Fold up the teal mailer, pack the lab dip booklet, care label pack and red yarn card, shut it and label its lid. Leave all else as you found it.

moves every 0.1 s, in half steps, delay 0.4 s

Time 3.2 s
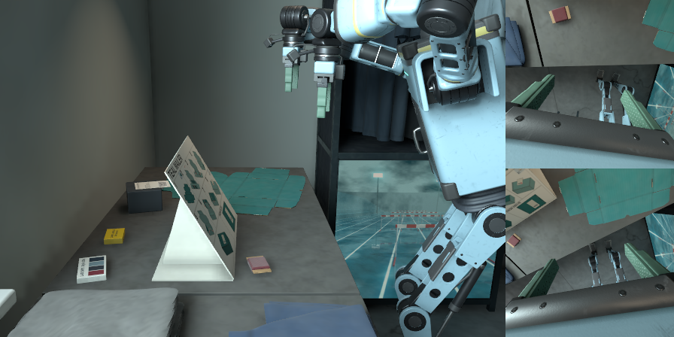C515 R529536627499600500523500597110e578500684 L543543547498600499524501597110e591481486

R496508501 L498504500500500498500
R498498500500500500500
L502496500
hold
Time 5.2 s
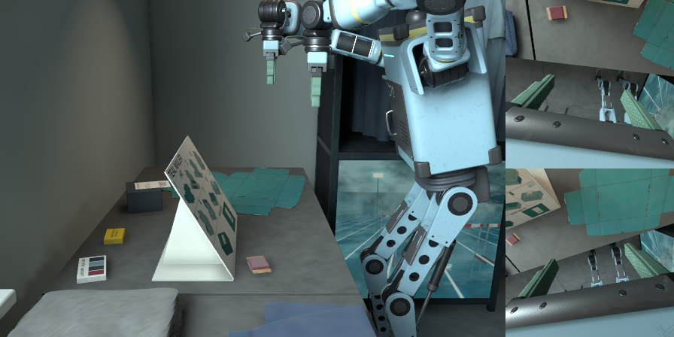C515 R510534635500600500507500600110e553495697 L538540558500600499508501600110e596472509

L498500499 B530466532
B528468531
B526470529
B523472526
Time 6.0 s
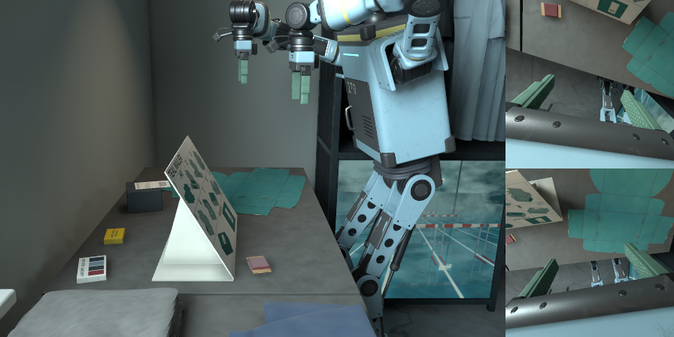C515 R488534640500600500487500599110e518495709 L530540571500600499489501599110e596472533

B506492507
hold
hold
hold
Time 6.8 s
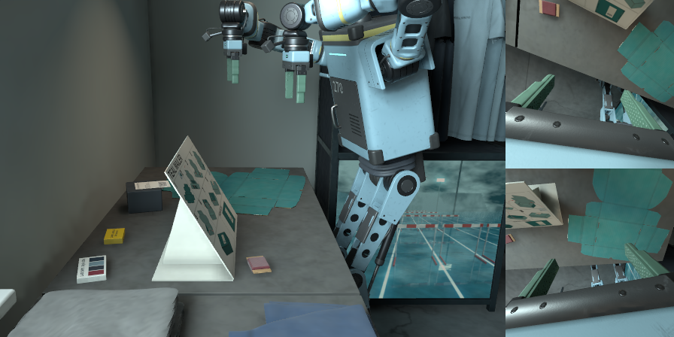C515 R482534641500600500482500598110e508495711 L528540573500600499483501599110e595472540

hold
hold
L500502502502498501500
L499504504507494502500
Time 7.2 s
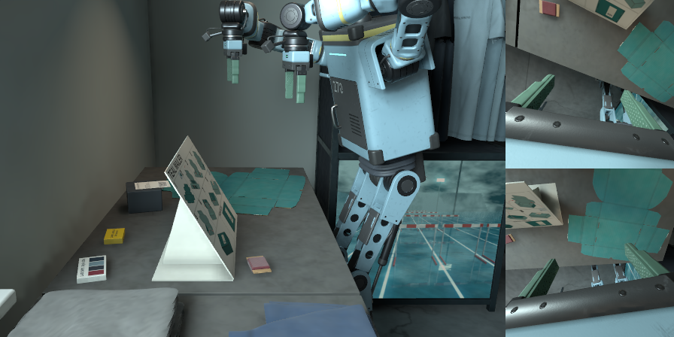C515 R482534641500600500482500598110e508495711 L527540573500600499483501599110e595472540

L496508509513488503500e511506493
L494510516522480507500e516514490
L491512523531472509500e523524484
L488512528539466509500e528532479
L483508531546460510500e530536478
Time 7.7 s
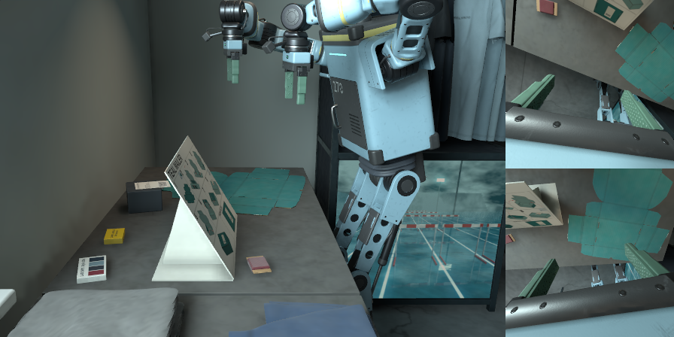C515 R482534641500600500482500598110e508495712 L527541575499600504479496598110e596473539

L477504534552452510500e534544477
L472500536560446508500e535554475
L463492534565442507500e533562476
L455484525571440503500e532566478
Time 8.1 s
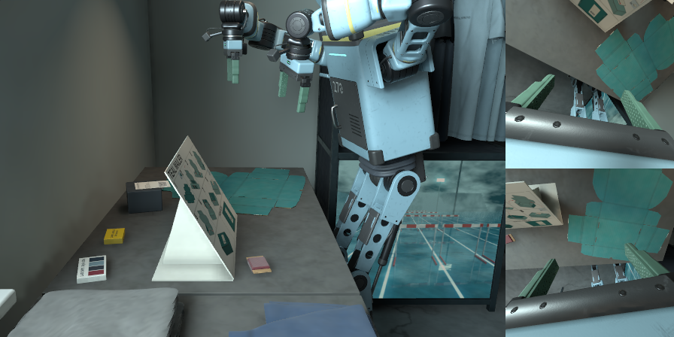C515 R482534641500600500482500598110e508495712 L524544580487595530457468584110e602479535

L451484518576438498500e528576479
L445478509579436495500e526580481
L444478499581436493500e522578489
L446486488583436486500
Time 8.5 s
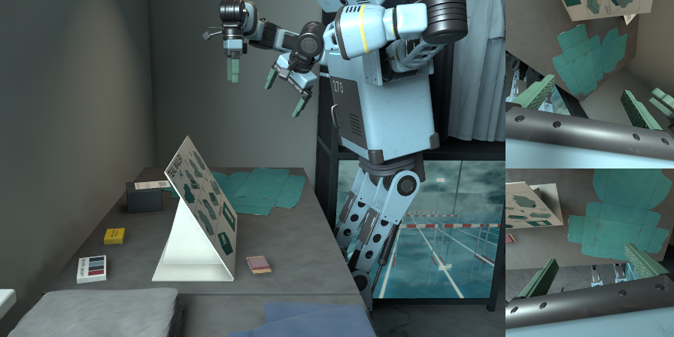C515 R482534641500600500482500598110e508495711 L517543587463571560432435535110e609492530

L446496480584440482500
L449506475582444480500e504584501
L453518474579448477500e497580503
L457526477574452476500
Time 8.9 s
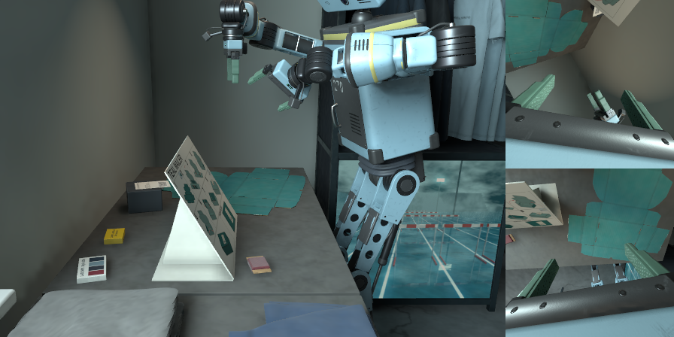C515 R482534641500600500482500598110e509495711 L505538587433534566430442459110e614509527

L465536484570458475500
L470548489564464474500e484568512
L476552494557468474500e484562512
L484552500549472474500e484550512
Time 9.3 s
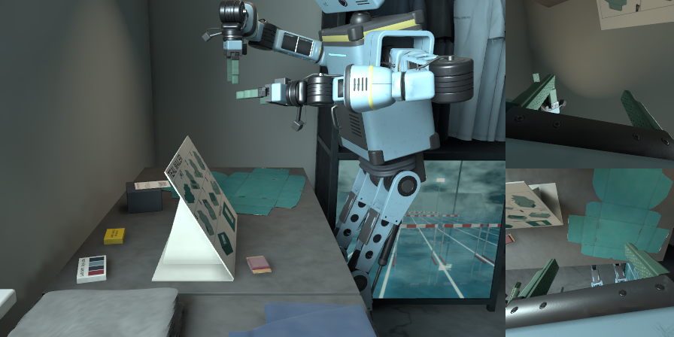C515 R482534641500600500482500598110e508495712 L494542582413512548451492413110e613526527

L489548505542478478500e484540512
L492538508533482482500
L494532508523486486500
L498524507516492490500
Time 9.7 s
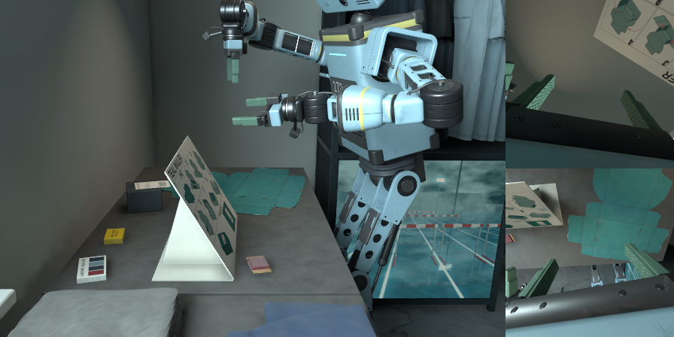C515 R482534641500600500482500598110e508495712 L489554581405512529479543412110e610539530

L499512504509496494500
hold
hold
hold
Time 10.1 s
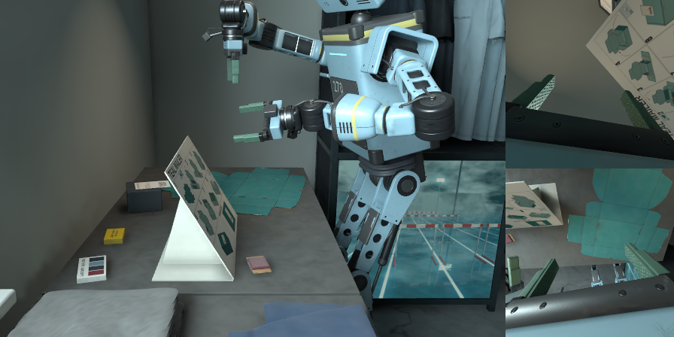C515 R482534641500600500482500598110e508495711 L488559582404517523491558419110e607545532

L500502500502500500500
L499508502505498497500
L498518507512494491500
L499530513521488485500e485516508
L499546523530484478500e480524511
L502558533535482473500e475534516
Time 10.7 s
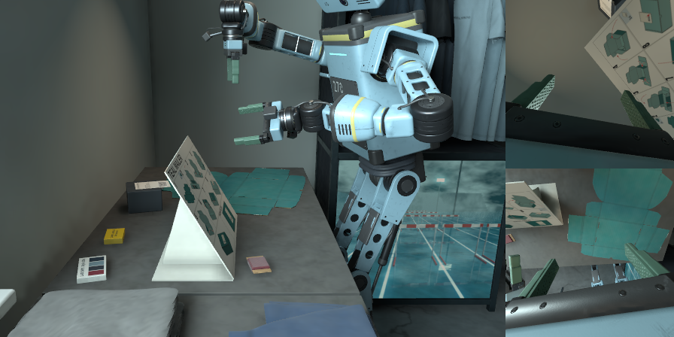C515 R482534641500600500482500598110e508495711 L488560582404518522493560421110e607545532

L506572544539482466500e470542522
L514580558544480461500e465544525
L525586576544478454500e458546531
L538588590539480449500e451546537
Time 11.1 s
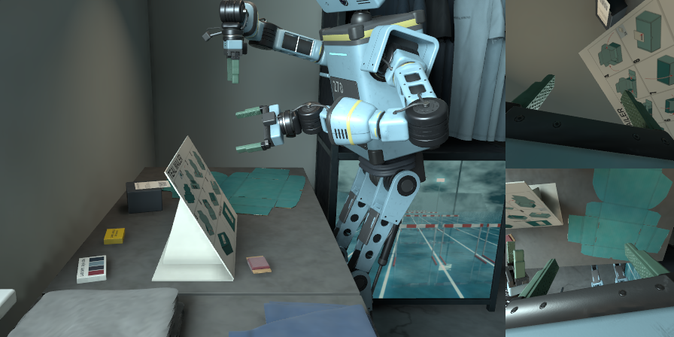C515 R482534641500600500482500598110e508495711 L487568586405526517508574433110e603551535

L554588602536482444500e446544542
L568584611531484439500e441542545
L581572612522488439500e438534550
L594564609514492439500e438530552
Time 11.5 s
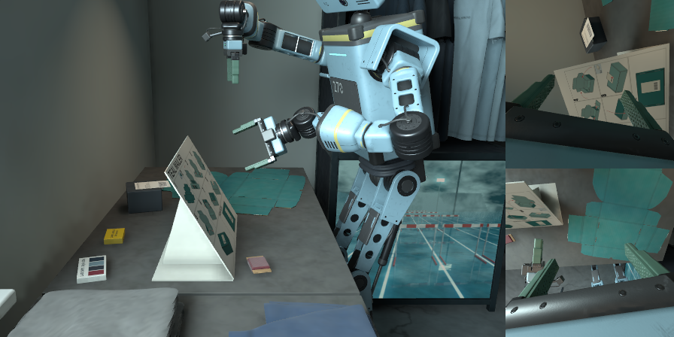C515 R482534641500600500482500598110e508495711 L491586600414549515541583463110e594561541

L600548597505494443500e438524552
L604536582498496449500e440520551
L600526564491500455500e444514551
L594516547486504460500e450510547
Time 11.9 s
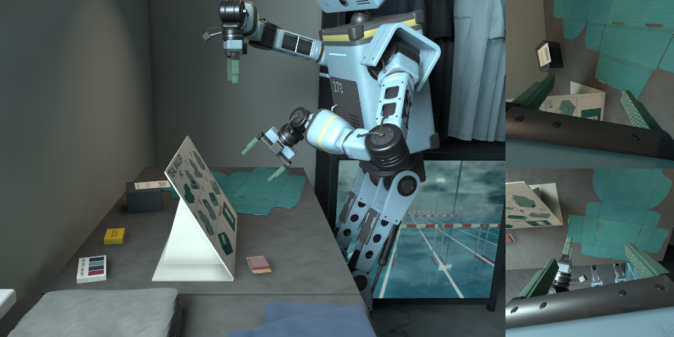C515 R482534641500600500482500598110e508495711 L507603624441578520577562486110e581569552

L582506532482504467500e455504544
L571502520481504474500e460502540
L554500512483504479500e469500532
L540500505487504487500e477502524
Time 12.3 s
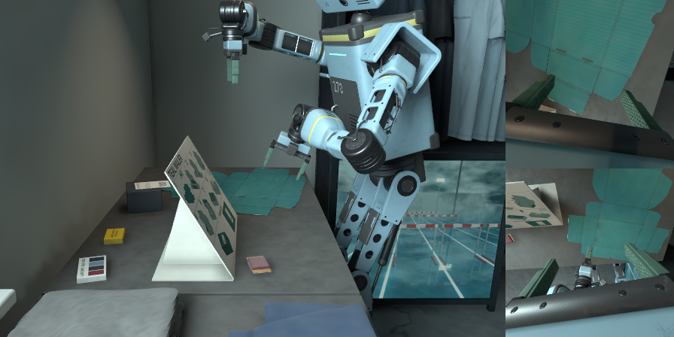C515 R482534641500600500482500598110e508495711 L529610641472595516595530487110e569573562

L525498500490504492500e485500516
L512498499e492500508
hold
hold
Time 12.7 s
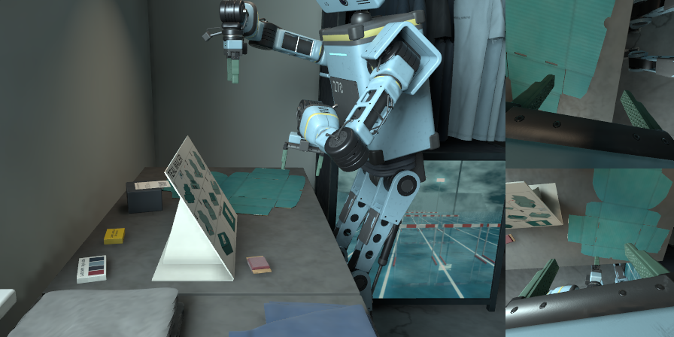C515 R482534641500600500482500598110e508495711 L543611645490599504598510482110e562573570

hold
R500500500
hold
R503504495497502497500
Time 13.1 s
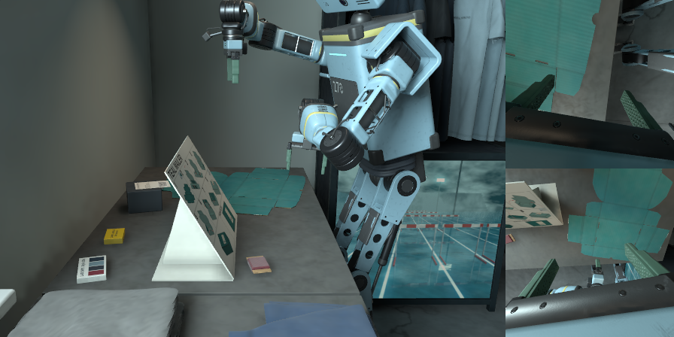C515 R482534641500600500482500598110e508495712 L545611645493600501598507480110e561573570

R508508490492504494500
R511510485488506493500e497506511
R514510482485508489500e495504514
R519510477480510484500e494510516
R522514472476512479500e492518518
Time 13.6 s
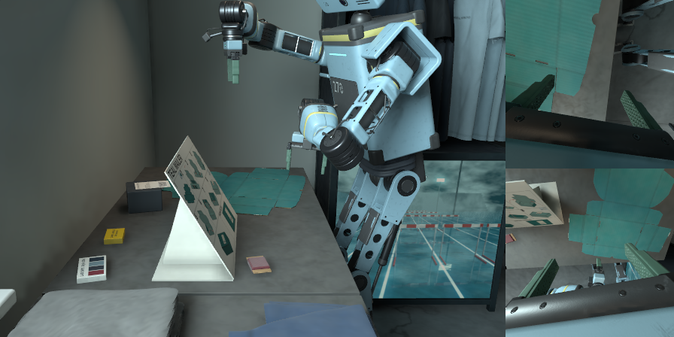C515 R483535640503600498484503599110e508496712 L545611645493600502598507480110e561573570

R527510469474516477500e491518523
R531510466473520472500e490522525
R532502463469524466500e490522527
R534494461468528460500e491524531
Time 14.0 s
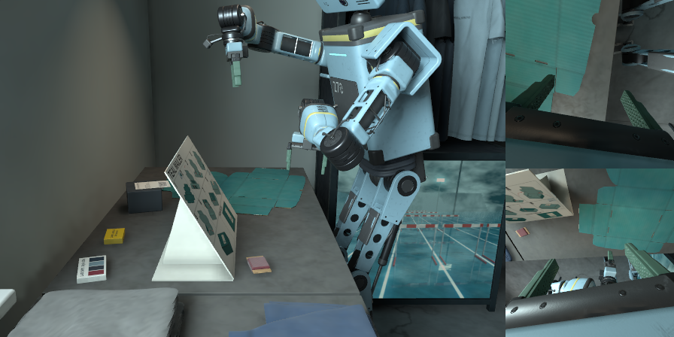C515 R487537635513598483492518598110e507498715 L545610645493600502598508480110e561573570

R534488461469532456500e492528533
R530482464469536450500e492532535
R525470465468538444500e493532539 L500500500
R517464469468542438500e493534541
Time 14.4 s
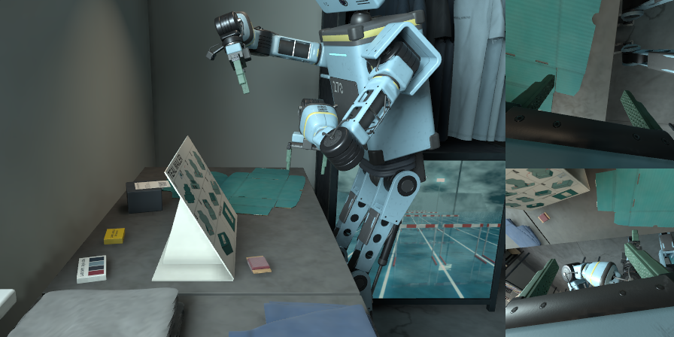C515 R494538627530586459517538591110e505503721 L545610645493600502598508480110e561573570

R504462474473544430500e496538542
R489454482474546426500e498538544
R475458490477548421500e499540548
R460462497480550416500e502540549
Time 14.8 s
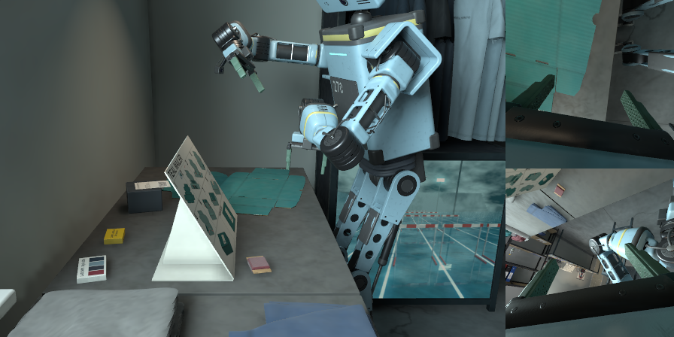C515 R500533619544557431558541570110e503510729 L545611645493600502598507480110e561573570

R444472507483550412500e504540549
R430484519486550409500e508540550
R423504529490550406500e510542549
R416522537491550403500e512540549
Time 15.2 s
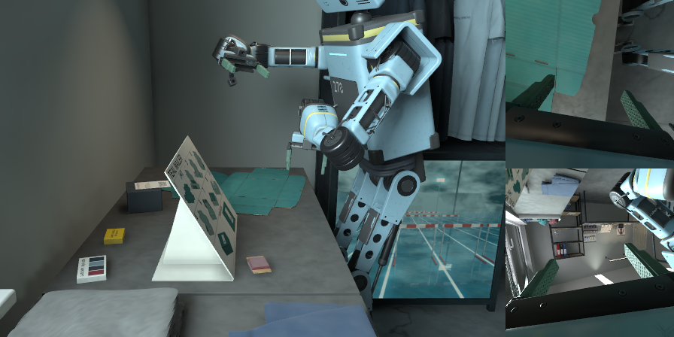C515 R495524616536519409593503537110e503518739 L545611645493600502598507480110e561573570

R413546548492552401500e514538548
R417566557495550402500
R427584565497548404500
R441602570502548405500
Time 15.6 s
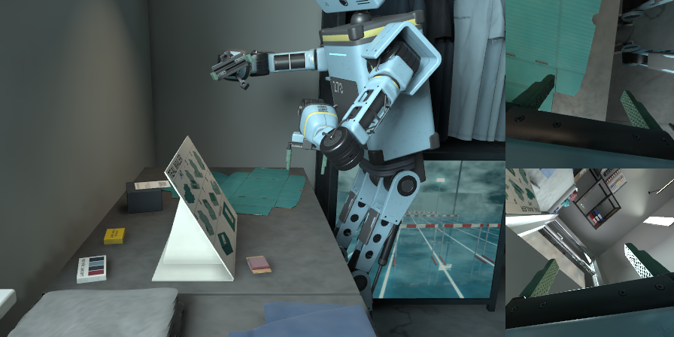C515 R478524622503497400580440504110e504526749 L545611645493600502598507480110e561573570

R456614574504548406500
R476624580505548410500
R496630583508546414500
R514630585511542417500e523524538
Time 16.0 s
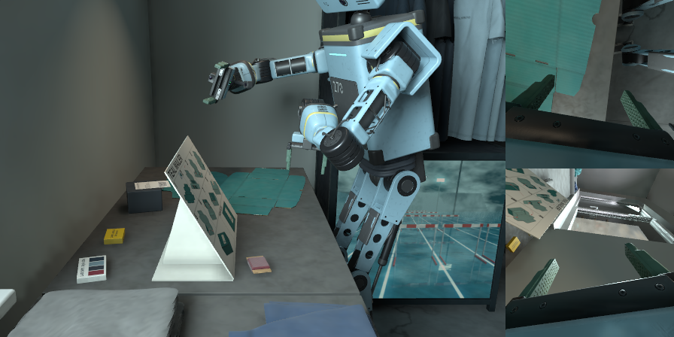C515 R462542636466508406516402486110e508533760 L545611645493600502598507480110e561573570

R530626583512540423500e525522535
R546618581514538429500e524516533
R559606580517536432500e522512530
R565594575518532438500
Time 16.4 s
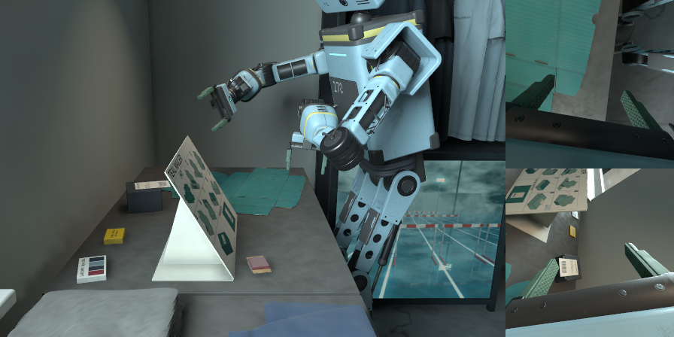C515 R461569654452542423448416487110e513538769 L545611645493600502598507480110e561573570

R568580570517530444500
R569566564517526451500
R569556557516522457500
R564544550515518461500
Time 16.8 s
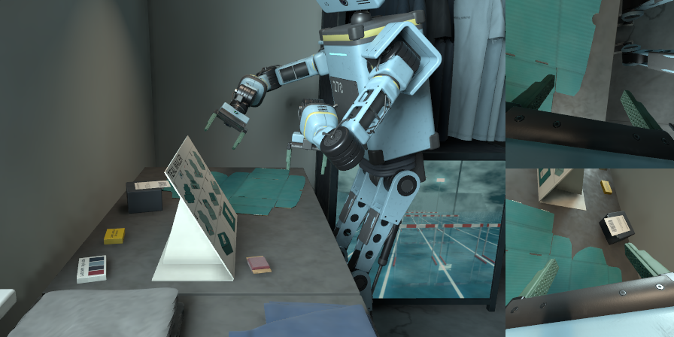C515 R473593672463573443411454499110e518541776 L545611645493600502598507480110e561573570

R555534542515514468500
R545526534512512474500
R537518526510510481500
R527512518507506486500
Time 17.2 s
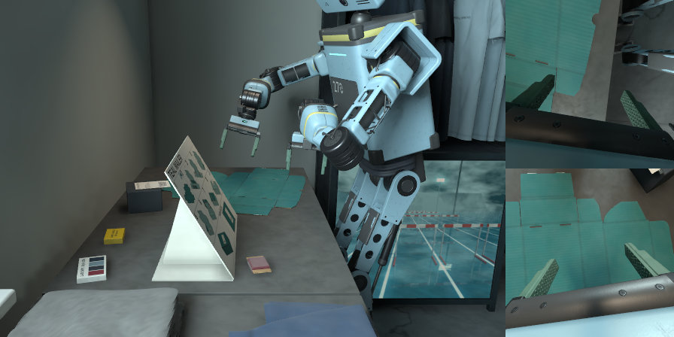C515 R488605685481589458402485513110e522542781 L545611645493600502598507480110e561573570

R515506511504502491500
hold
hold
hold
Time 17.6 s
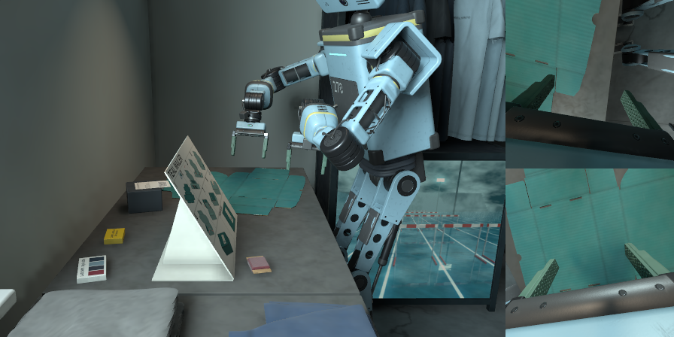C515 R497610691492594466402499519110e523543782 L545611645493600502598507480110e561573570

R500500500
L499500506500500500460
L495500538500500500460e460488532
L487500573500500498460e427470563
L483500591500500498465e418462579
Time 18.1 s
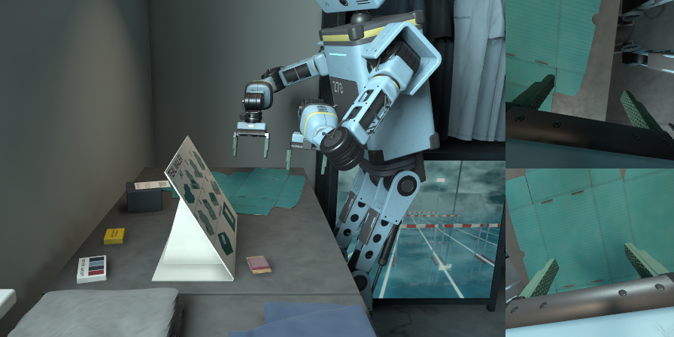C515 R497610692494594466402500520110e523542783 L545611645493600502598507480110e561573570

L485500592e441478586
L487500590e464498591
L487500583e479504585
L492500551
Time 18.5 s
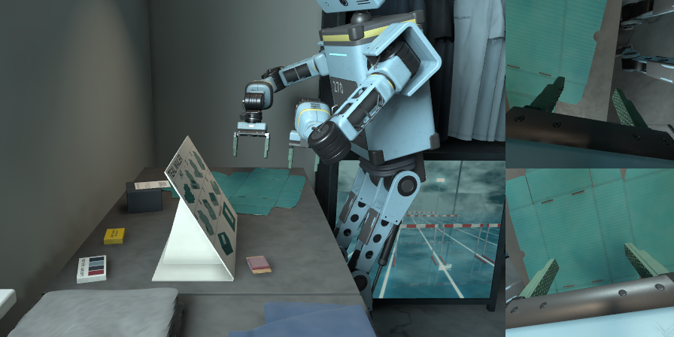C515 R497610692494594466402500520110e523542783 L543611658493600501598507480066e549568582

L496500519
hold
hold
R502546491500502500460 L505538513
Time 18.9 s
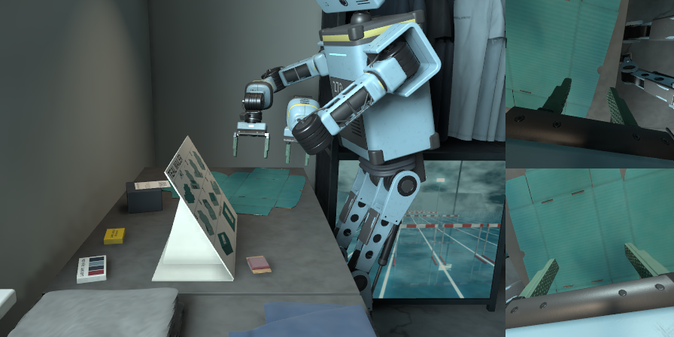C515 R497610692494594466402500519110e523543783 L540611675494600501598506480059e543568598

R504590483500502500460 L509576527
R505600480500500500460 L509588531
R502586483500500502460 L507580527
R502568491500500502465 L506566517
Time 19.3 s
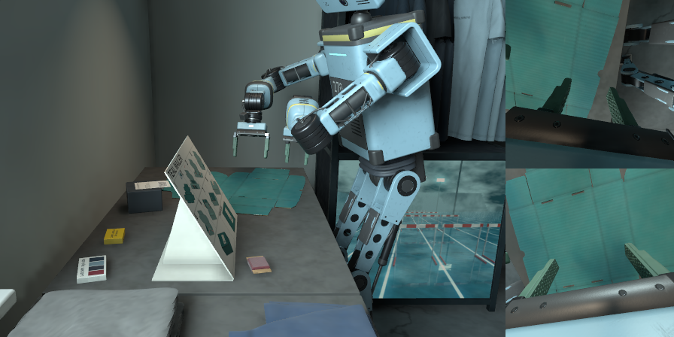C515 R497613691493594467402500520107e524544781 L540614676494600502598507480059e544569599

R501552498 L503552505
R500534500 L500536502
R500524500 L500522500
R500514500 L500510500500498500500
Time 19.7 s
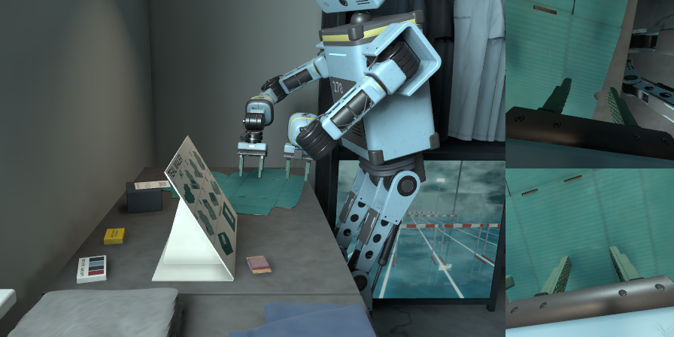C515 R498632688493594467402500520050e524554775 L542632682494600501598506480059e549575604

hold
hold
R500520500 L494502501
R500526500 L486502503
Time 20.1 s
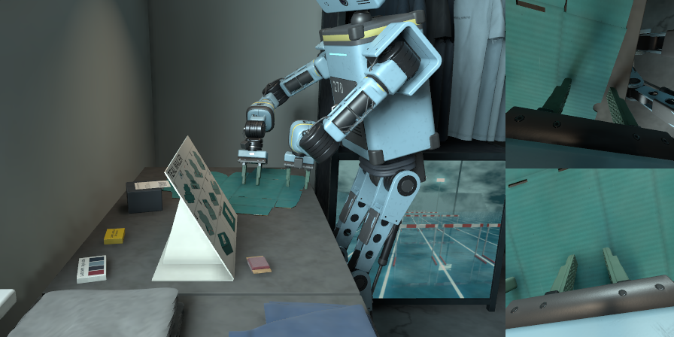C515 R498636688493594466402500520044e525556774 L542637682493600501598507480059e550576604

L481502505
L474500504
L478496503
L482490502
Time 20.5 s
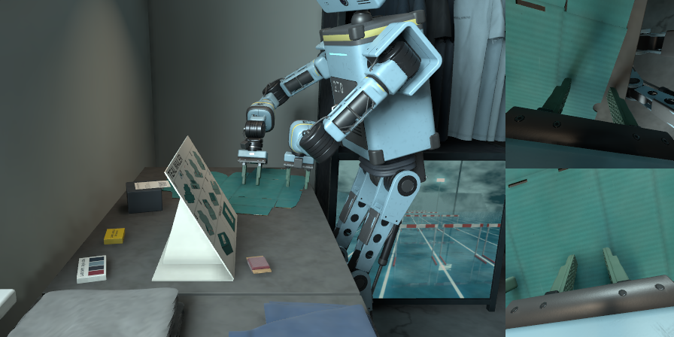C515 R498636688493594466402500520044e525556774 L542637682494600501598506480060e550576605

L482482502
L482478502
L480474503
L478470503
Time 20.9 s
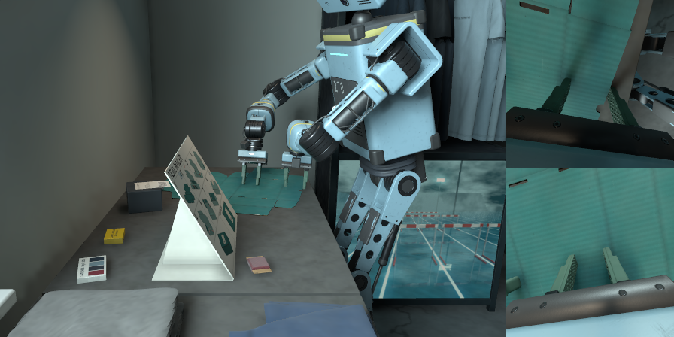C515 R498636688493594466402499520043e525556774 L540636682495600501598505480061e549576606

L474464504
L470460505
L466460504
L464464505
